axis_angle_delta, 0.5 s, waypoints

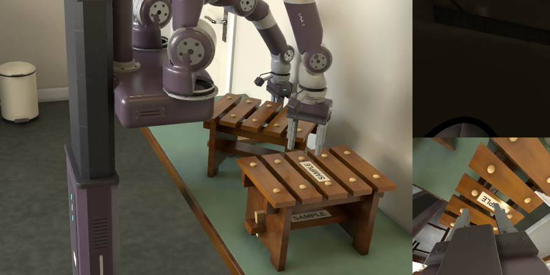R 321 -299 253, 0 0 -100, 72 -70 0, 56. L 552 293 76, 0 0 -100, 0 -100 0, 14. Base. Camera -352 -1385 842, 33 85 -42, 94 -34 5

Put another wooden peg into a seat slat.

right position: 0.0 0.0 0.0; rotation: 0.98 0.19 -0.04 0.1
left position: -1.5 -9.3 15.1; rotation: -0.04 1.00 0.00 0.6; gripper: 0.0
base: 0.0 0.0 0.0
